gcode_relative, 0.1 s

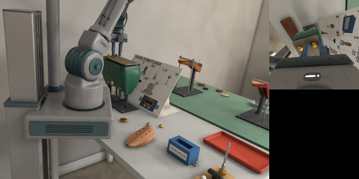R 219 525 288, 1 1 -100, 94 33 1, 31. Base. Camera 104 -886 555, 16 93 -32, 99 -14 9

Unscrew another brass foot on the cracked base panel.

G4 P0
